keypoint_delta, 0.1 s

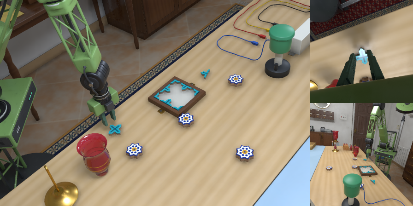R -314 1061 1025, 0 100 0, 73 0 68, 31. Base. Camera 1098, -9 69 72, 99 13 0

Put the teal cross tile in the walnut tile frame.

R501518500 B500500500
